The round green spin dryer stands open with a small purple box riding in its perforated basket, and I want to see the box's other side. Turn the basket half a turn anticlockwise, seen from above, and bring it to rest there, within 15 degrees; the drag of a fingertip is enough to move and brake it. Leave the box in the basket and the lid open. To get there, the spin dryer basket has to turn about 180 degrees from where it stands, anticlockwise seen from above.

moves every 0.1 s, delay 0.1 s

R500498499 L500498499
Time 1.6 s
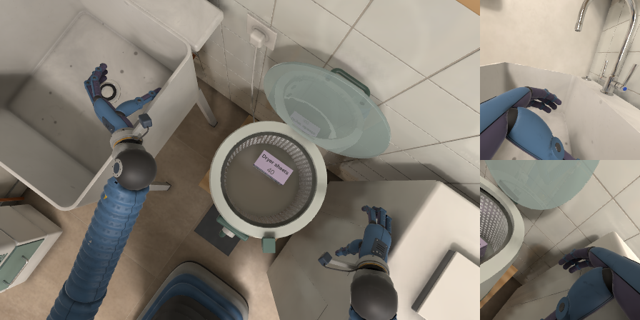C585 R574695220500600500558500582116t515473639i523611642m506611642r489611637e559652077 L432666312520551583594515468116t515527639i523389642m506389642r489389637e391674154

L499493500e494498506
L496484502e482496515
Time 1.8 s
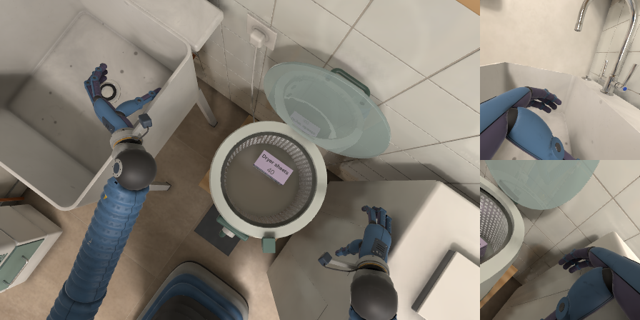C585 R574695220500600500558500582116t515473639i523611642m506611642r489611637e559652077 L432666312520552583594515468116t515527639i523389642m506389642r489389637e391674153

L497469502501502499500e471493522
L501455499502506498500e474493520
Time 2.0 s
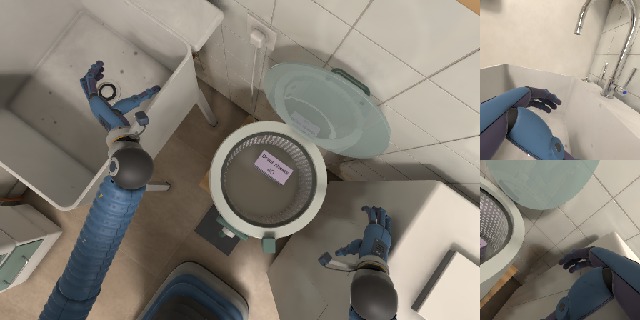C585 R574695220500600500558500582116t515473639i523611642m506611642r489611637e559652077 L431662312520551584594515468116t515527639i523389642m506389642r489388637e387673156

L514454490503512496500e481496508
L532466478504518494500e483500495
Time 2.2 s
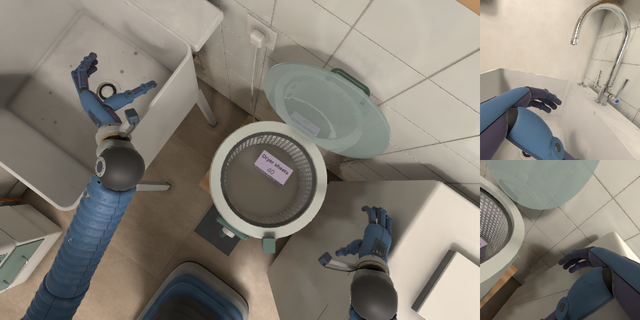C585 R574695220500600500558500582116t515473639i523611642m506611642r489611637e560652077 L434650311529549583591513461116t515527639i523389642m506389642r489388637e379672161

L543478470505522494500e481502489
L546486467504523494500e479502490
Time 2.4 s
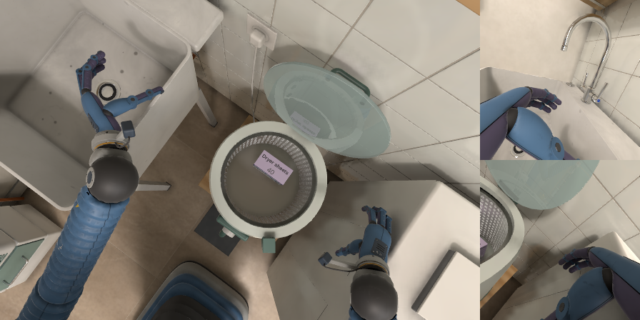C585 R574695220500600500558500582116t515473639i523611642m506611642r489611637e559652077 L441646307540545580587511451116t515527639i523389642m506389642r489388637e377672160

L547492467502523494500e478501493
L548498466501523495500e478498498
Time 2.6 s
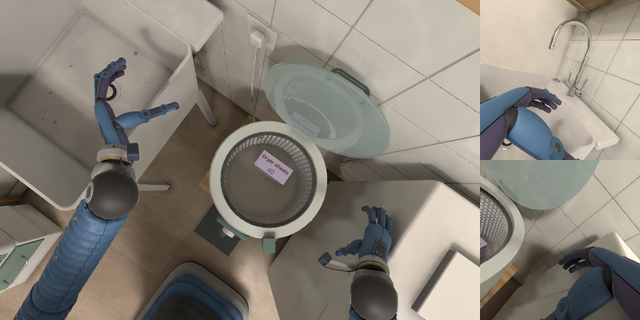C585 R574695220500600500558500582116t515473639i523611642m506611642r489611637e559652077 L452644299554542573578509438116t515527639i523389642m506389642r489388637e373672157

L548502466499523495500e478496502
L547507466497522495500e479495506
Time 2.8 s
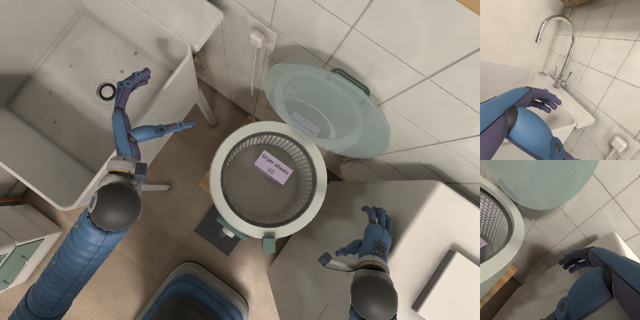C585 R574695220500600500558500582116t515473639i523611642m506611642r489611637e559652077 L466644290570539560564505423116t515527639i523389642m506389642r489388637e366672157

L546512466495522496500e481493509
L545516465493521496500e482492512
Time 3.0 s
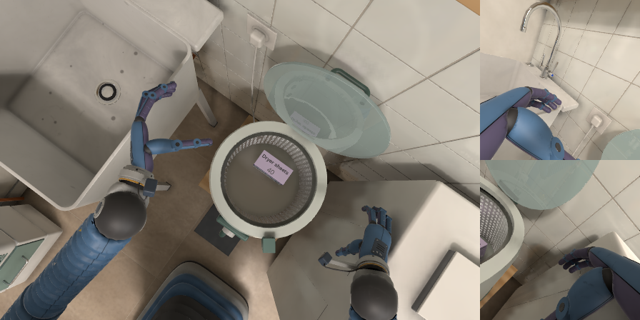C585 R574695220500600500558500582116t515473639i523611642m506611642r489611637e559652077 L474646284577539551554502416116t515527639i523389642m506389642r489388637e365671157

L544519465492521496500e484491515
L542522465492520496500e485490517
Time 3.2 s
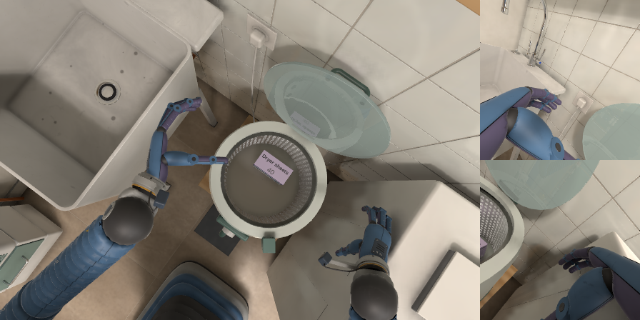C585 R574695220500600500558500582116t515473639i523611642m506611642r489611637e559652077 L486651274586539533538495408116t515527639i523389642m506389642r489388637e360669161

L540524464491519497500e487489519
L539525463491519498500e490488522
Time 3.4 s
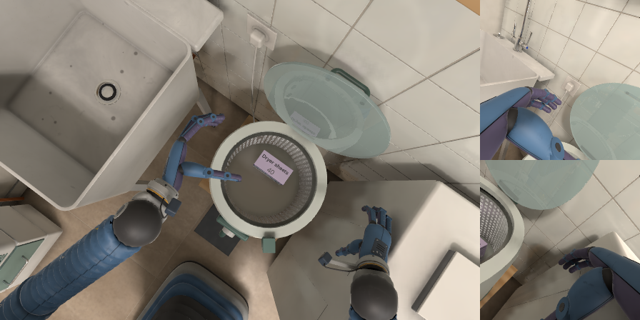C585 R574695220500600500558500582116t515473639i523611642m506611642r489611637e559652077 L495656266591538518525488404116t515527639i523389642m506389642r489388637e357667164

L539526462490519499500e492486525
L538525462490519500500e496485529
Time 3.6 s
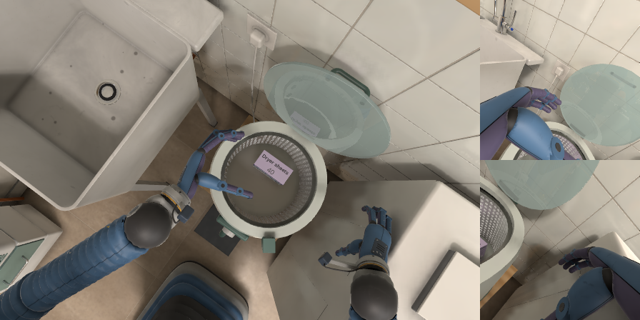C585 R574695220500600500558500582116t515473639i523611642m506611642r489611637e560652077 L502660259592538507515483403116t515527639i523389642m506389642r489388637e356666166

L536525461489519502500e500482533
L536525459488519504500e505481536
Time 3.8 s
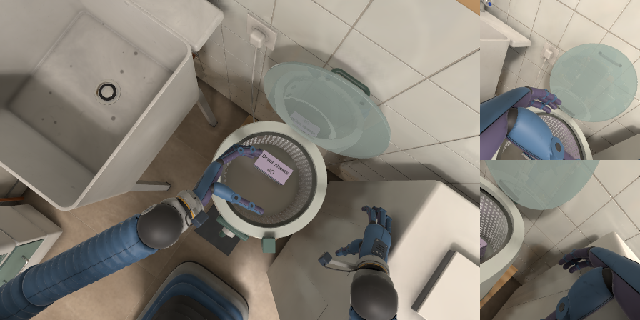C585 R574695220500600500558500582116t515473639i523611642m506611642r489611637e560652077 L512667248592538488498474404116t515527639i523389642m506389642r489388637e356662174

L536523459488520507500e513480538
L535523458487520509500e521481537
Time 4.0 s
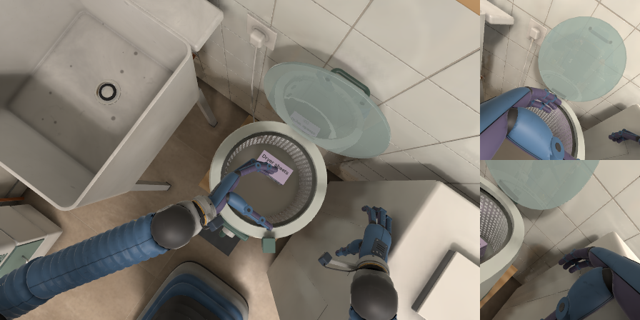C585 R574695220500600500558500582116t515473639i523611642m506611642r489611637e559652077 L519673238587540472486465407116t515527639i523389642m506389642r489388637e358658182

L533520460486519509500
L530517463487517509500
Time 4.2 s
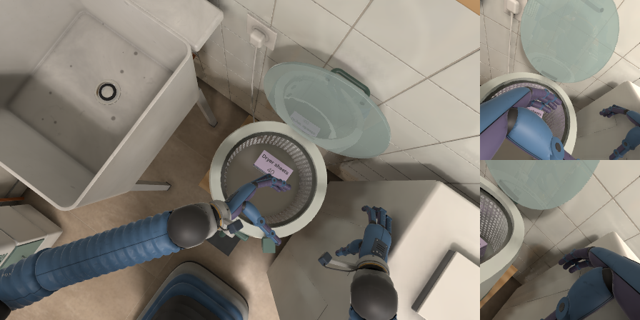C585 R574695220500600500558500582116t515473639i523611642m506611642r489611637e559652077 L526677229580541456476454414116t515527639i523389642m506389642r489388637e363655188

L523512471490513508500
L515508481493509506500
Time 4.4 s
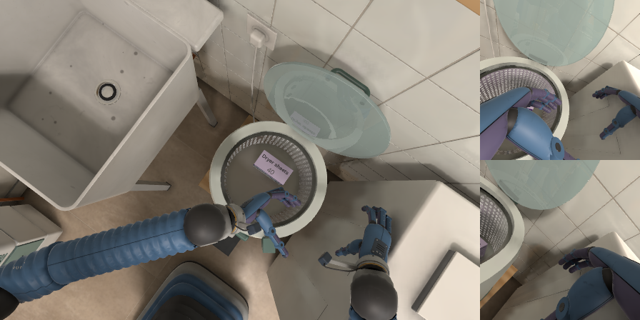C585 R574695220500600500558500582116t515473639i523611642m506611642r489611637e559652077 L530680223574542447472448420116t515527639i523389642m506389642r489388637e366654190

L507504491496505503500
L503500496
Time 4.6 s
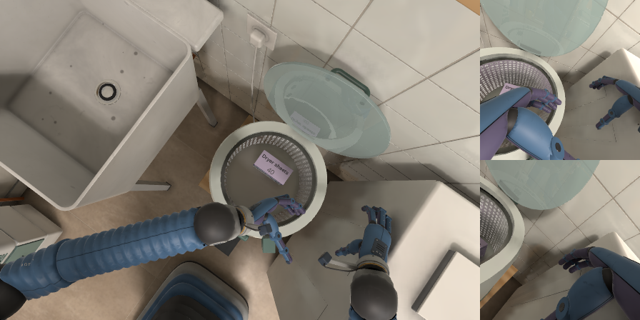C585 R574695220500600500558500582116t515473639i523611642m506611642r489611637e559652077 L532682220569541441469443424116t515527639i523389642m506389642r489388637e370653192

hold
R500499499
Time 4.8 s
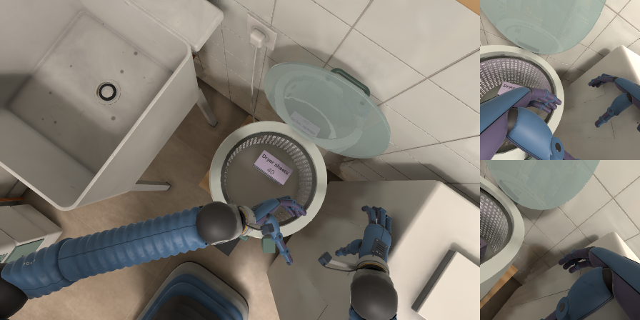C585 R574695220500600500558500582116t515473639i523611642m506611642r489611637e559652077 L533682219569541440469443424116t515527639i523389642m506389642r489388637e371652193

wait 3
L500498498
L500497498
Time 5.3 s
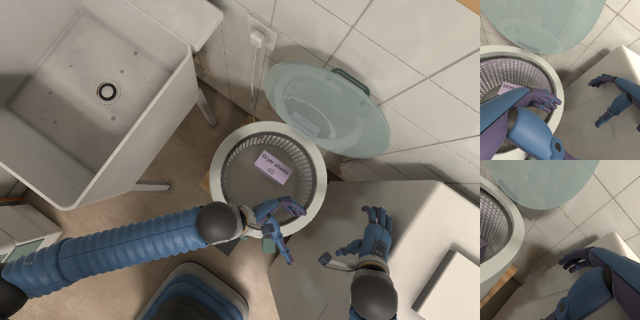C585 R574695220500600500558500582116t515473639i523611642m506611642r489611637e559652077 L533682219569541440469443424116t515527639i523389642m506389642r489388637e372652193

hold
hold
